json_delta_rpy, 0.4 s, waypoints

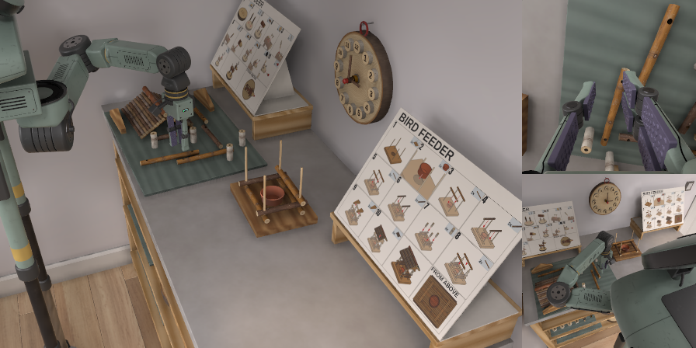R 573 45 103, 1 0 -100, -26 97 0, 31. Base. Camera 233 -1357 982, 32 76 -57, 92 -38 1

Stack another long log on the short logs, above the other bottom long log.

{"arm": {"position": {"x": -49.5, "y": 61.7, "z": -54.1}, "rotation": {"roll": 0.4, "pitch": 0.5, "yaw": -15.9}}}
